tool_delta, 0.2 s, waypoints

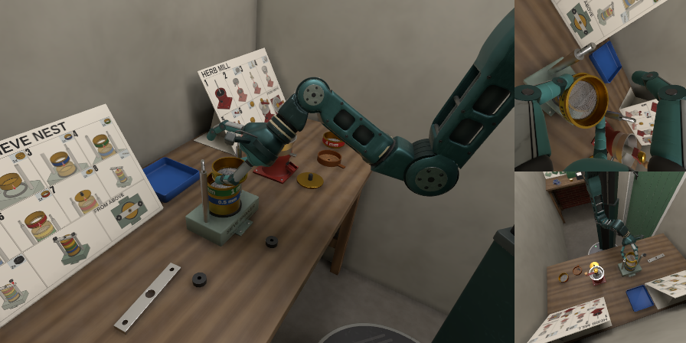R -56 390 634, -67 61 42, 19 -40 90, 96, tips 0 -54 152, 54 31 153, -46 27 153. Base. Camera 577, 2 55 83, 100 -3 0

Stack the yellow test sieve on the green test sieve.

R507504522499500499486t500516498i500500500m518490498 B501500500
